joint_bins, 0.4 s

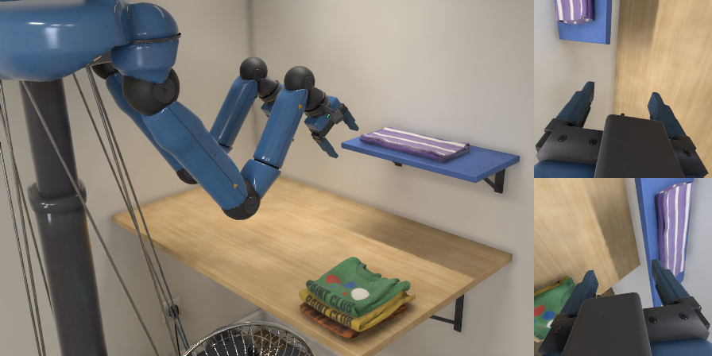R joints -15 28 121 -3 -110 -89, 602 -84 350, 61 12 -78, 76 18 62, 84. L joints -20 25 127 -18 -115 -73, 568 107 350, 62 7 -78, -77 -15 -62, 85. Torso joints 672. Base. Camera -189 -1424 815, 37 86 -34, 91 -40 -4

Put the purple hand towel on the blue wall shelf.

98 104 143 110 138 152 240 154 93 160 145 135 107 238 128 128 128 128
